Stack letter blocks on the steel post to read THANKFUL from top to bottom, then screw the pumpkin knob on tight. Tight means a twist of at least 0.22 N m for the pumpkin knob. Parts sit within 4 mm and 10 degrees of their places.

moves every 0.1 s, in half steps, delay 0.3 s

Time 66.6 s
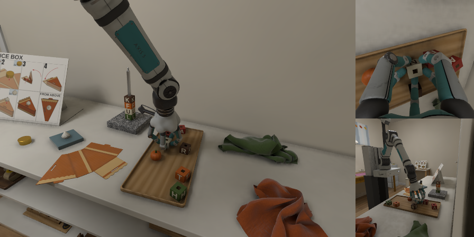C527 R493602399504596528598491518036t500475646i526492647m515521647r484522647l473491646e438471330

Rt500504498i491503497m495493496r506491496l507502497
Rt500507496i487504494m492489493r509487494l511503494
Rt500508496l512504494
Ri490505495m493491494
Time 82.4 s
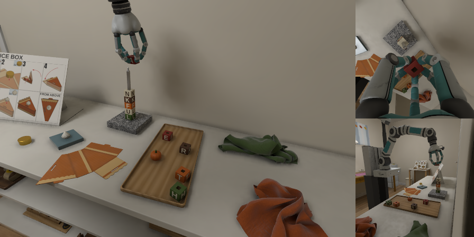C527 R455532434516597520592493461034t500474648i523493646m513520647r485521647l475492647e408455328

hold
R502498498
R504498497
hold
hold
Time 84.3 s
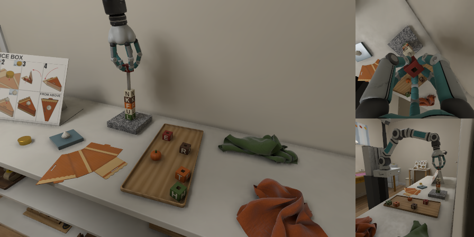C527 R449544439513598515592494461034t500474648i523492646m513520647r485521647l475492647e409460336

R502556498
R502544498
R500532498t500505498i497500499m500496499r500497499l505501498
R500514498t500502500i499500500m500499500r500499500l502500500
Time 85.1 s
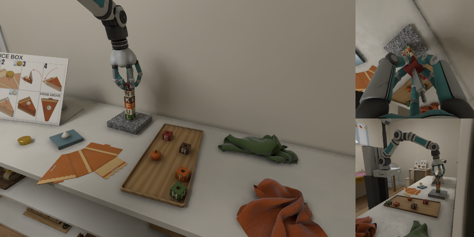C527 R450561439513598516592494461036t500473648i524492647m513521647r485522647l474492647e410464339

Rt500497500i503499500m503502500r498502500l497498500
Rt500494499i505498500m504505500r496504500l495498500
Rt500496499m504504500r497503500
Rt500499499m503502499r499501500l499500500
hold
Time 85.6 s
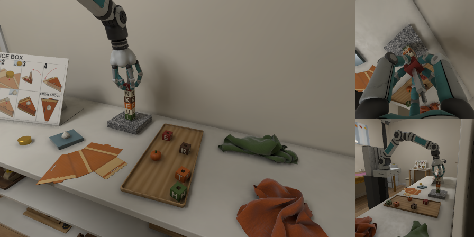C527 R450561439513598515592494461042t500470648i527491647m516523647r483524647l472490647e410464339

R502492498t500500499i502500500m501501500r499500500l499500500
R502468498t500497500i504499500m502503500r498502500l497499500
R502438498t500497500i503499500
R499410496
R501394496
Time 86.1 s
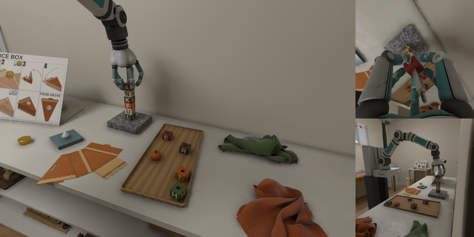C527 R450560439513598515592494461047t500468646i530490647m518525647r481525647l470490647e410463339

R504390491500502500500
R510400482502504500500
R528438449507510496500
R544480417511516496500
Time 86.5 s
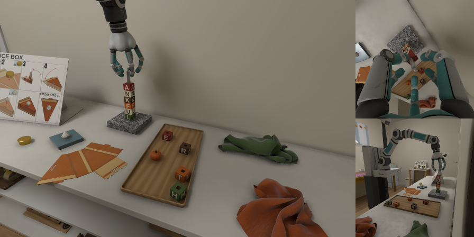C527 R450541439513598516592494461052t500466647i532489647m520528647r480527647l467489647e408459334

R551510402513518495500
R554524403511520496500
R552532406511520494500
R550538406509520494500
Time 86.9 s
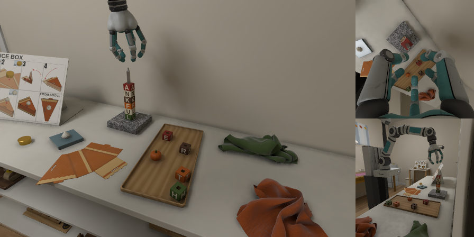C527 R456531427517596521588494453052t500466647i533489647m520528647r480527647l467489647e406450319

R548542406507520496500
R549548410508522498500
R548554415505522497500
R544558417502522498500
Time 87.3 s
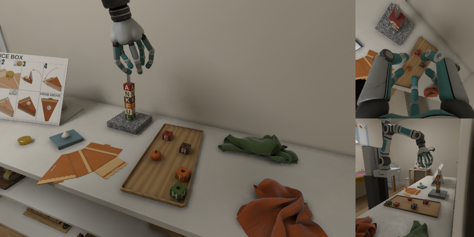C527 R467538406524594525580495440052t500466647i533489647m520528647r480527647l467489647e404444306

R543560420500524500500
R545564419500524500500
R545564419498524500500
R545562419496524503500
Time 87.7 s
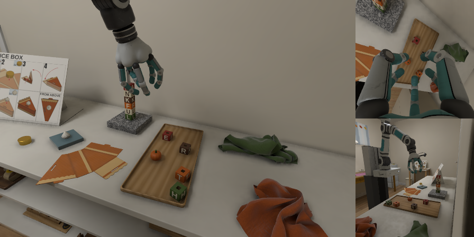C527 R477550388529593524569497428052t500466647i533489647m520528647r480527647l467489647e405443302

R545560419496524503500
R545562419495524503500
R543562420493524504500
R545562421493524506500
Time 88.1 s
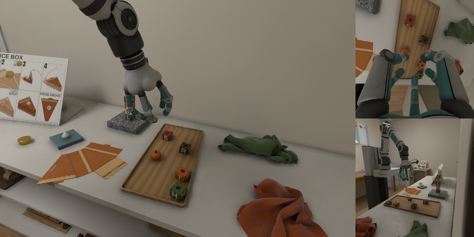C527 R486564371531593517555497417052t500466647i533489647m520528647r480527647l467489647e411445302

R545558421493524506500
R542554426493522504500
R533544440492518502500
R524532456494514501500
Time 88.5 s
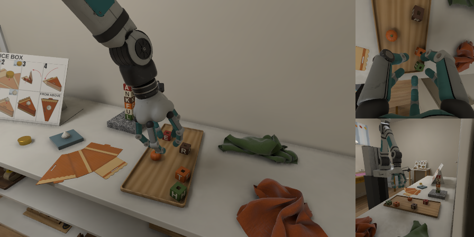C527 R496578353530595508540495408052t500466647i533489647m520528647r480527647l467489647e420448304

R511514475
hold
R498498498
hold
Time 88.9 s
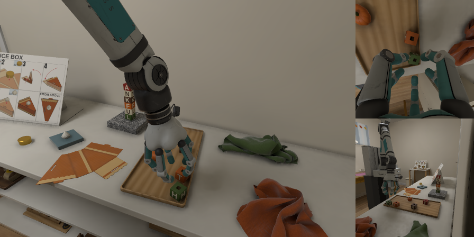C527 R502587342528596500528492404052t500466647i533489647m520528647r480527647l467489647e427451305

hold
hold
hold
R498498500
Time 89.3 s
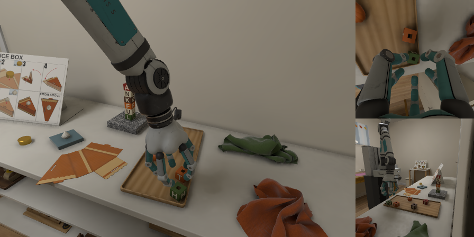C527 R502587341529596500528491404052t500466647i533489647m520528647r480527647l467489647e427451305

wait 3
R506512491500498500500
R511528485500494500500
R510538488
R505540495500498500500
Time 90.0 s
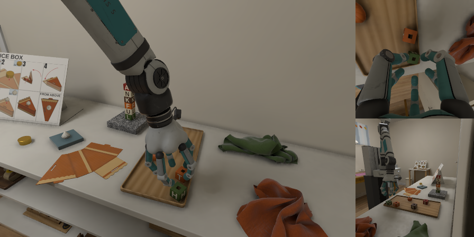C527 R502587341529596500528491405052t500466647i533489647m520528647r480527647l467489647e428452305

R502538498
R500534498
R498528498
R498522500t500502500i498501500m499498500r502498500l503501500
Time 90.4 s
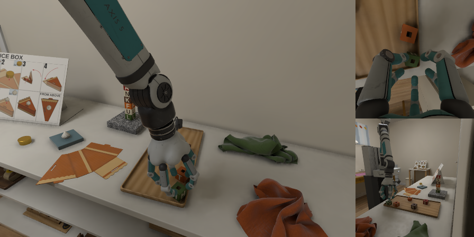C527 R504596339528596500531491405052t500466647i533489647m520528647r480527647l467489647e433456308

R498514498t500505500i495502500m497496500r504495500l506502500
R500504498t500505500m497496500
Rt500505500i495502500m497496500r500499499l506502499
Rt500505500i495502500m497496500r500500499l506502500
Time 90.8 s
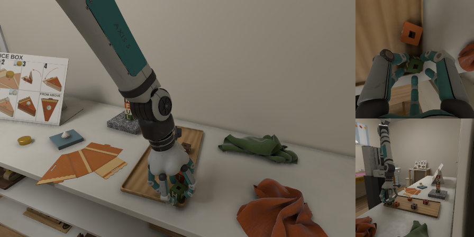C527 R504602340528596500531491405051t500467647i532490647m520527647r480527647l468490647e436458310

Rt500505500i499500500m497496500l501501500
Rt500505500m497496500
Rt500500499m498498500
Rt500503498i492502497m497496497r503495498l508502497
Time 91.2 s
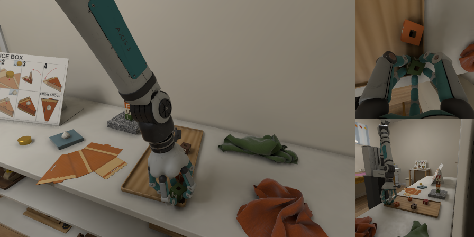C527 R504602339528596500531491405042t500473647i528491647m516522647r481526647l473492648e436458310

Rt500507497i488504495m494492495r506491496l513503495
Rt500509496i486505494m493489494r508488495l516504493
Rr507490495
Ri488503495m495488494l515504493
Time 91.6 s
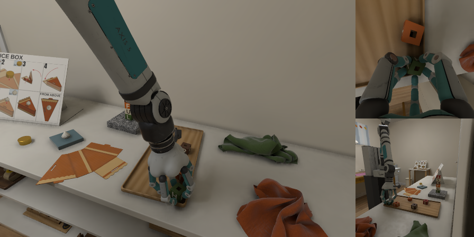C527 R504602339528596500531491405039t500475646i526491647m515521647r482525647l473492647e436458310

Rt500504498i492501497m497490496r500501500l511503495
hold
R500494500t500503499m498492497l510503496
R498470500t500503499i493501498m499493497r499502501l509502497
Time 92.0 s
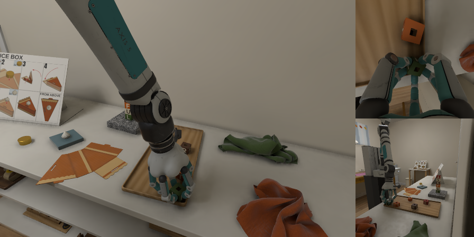C527 R504602339528596500531491405031t500477646i525493646m514521646r486518643l474492647e436458310

R498444500t500502499i494501498m499494498l508502497
R495424505500496500500t500502499i495501498l507502497
R489418515502490500500
R478426533502480498500
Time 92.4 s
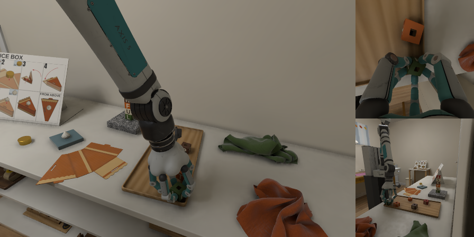C527 R504598340528596500531491405033t500476646i526492647m515521646r486520644l474492647e433455308

R470438551504470497500
R463446561504466497500i495502498
R464448563503464495500
R464448563503464495500
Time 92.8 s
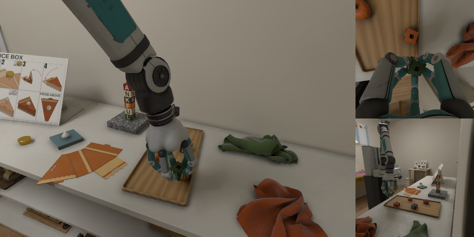C527 R501583345529595504541491409034t500476646i526492647m515521647r485520645l474493647e422449303

R465448560505464495500
R465450560505464493500
R465452558503464493500
R467454558499464496500
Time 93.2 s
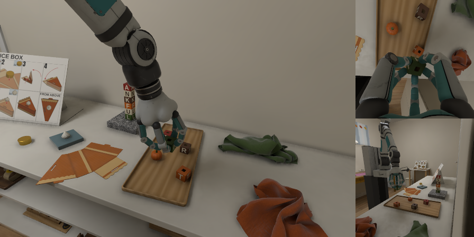C527 R493571359530594514563491423034t500476646i526492647m515521647r485520645l474493647e414445301

R469456555497464496500
R472462553495464497500
R474464550496464499500
R473468548494466501500
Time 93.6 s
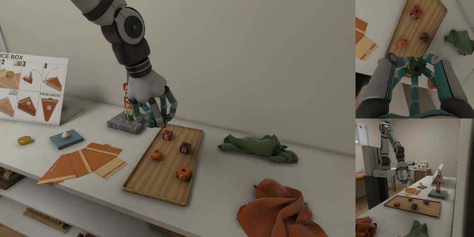C527 R486561373529593523581489443034t500476646i526492647m515521647r485520645l474493647e408444300

R473466548494466501500
R471466549494464499500
R473466548496464499500
R473468548498464498500
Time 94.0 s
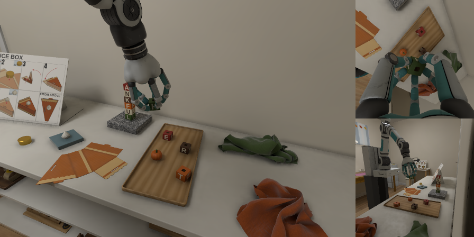C527 R480554384524594526593486466034t500476646i526492647m515521647r485520645l474493647e407444302

R473468548498464500500
R473466546496464501500
R473466546498464498500t500501499i495503498l507501497
R473466548500464498500
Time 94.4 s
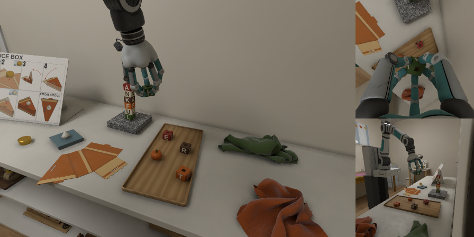C527 R474547395517594528598484493034t500476646i526492647m515521647r485520645l474493647e407445305

R473466548500464498500
R472468551500464498500t500502500
R470470553498464500500
R467472560496464503500
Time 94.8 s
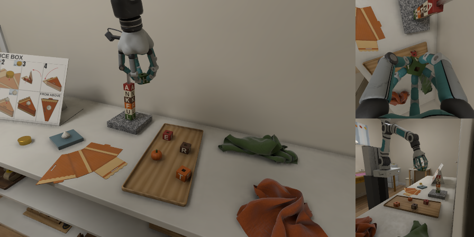C527 R469540406510595530597483520035t500475646i526492647m515521647r485520645l474492647e408446309

R467476566496464503500
R463482569495466503500i495502498
R463484569493468506500l506502497
R467488558495474505500
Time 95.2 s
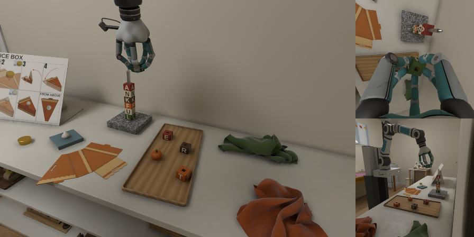C527 R462534419502596529588484546034t500476646i527492647m515521647r485520645l474492647e411450317

R476492542497482505500
R486494521498490502500
R497496505
hold
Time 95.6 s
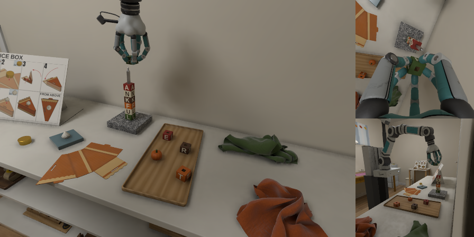C527 R454532433493597524576490564034t500476646i527492647m515521647r485520645l474492647e413457328

hold
hold
hold
R502498498
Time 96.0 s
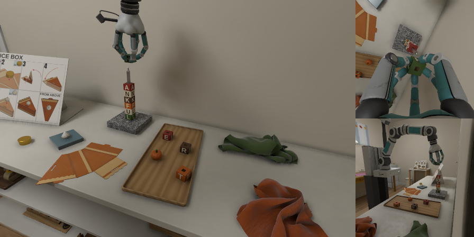C527 R453531435492597523574491566034t500476646i527492647m515521647r485520645l474492647e414457329

hold
R502498498
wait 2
R487510509500502502500
R477520519499504504500
R479528519
R489530508
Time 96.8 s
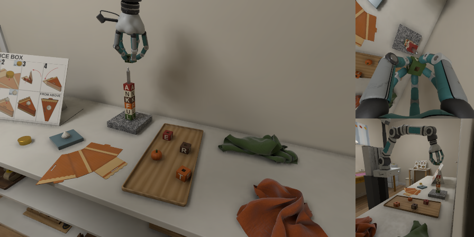C527 R453532435491597524575491566034t500476646i527492647m515521647r485520645l474492647e414458330

R498530500500500502500
R501530496l506503498
R502534498
R500538498
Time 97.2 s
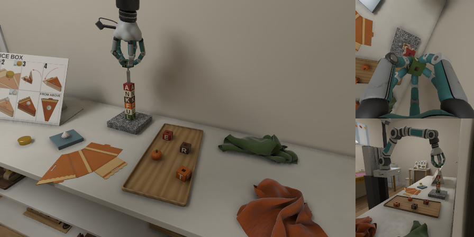C527 R450539438490597523576493565034t500476646i527492647m515521647r485520645l474492647e414460333

R500544498
R499546496
R502538498
R502530498t500501499i496502498m498496498l504501498
